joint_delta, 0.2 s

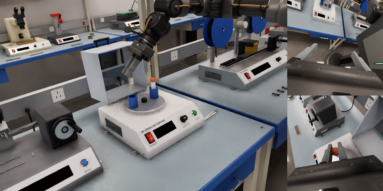R joints 65 96 -60 92 -54 -7 -78, 485 -724 250, 65 -19 -74, -27 -96 0, 18. L joints 97 34 -61 113 -65 37 -84, 417 42 412, -26 -73 -63, -97 18 18, 110. Torso joints 736. Camera 971 3 545, -55 -72 -41, -77 64 -9

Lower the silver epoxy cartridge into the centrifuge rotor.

R479499470500552497501482 L500500500499500500499500
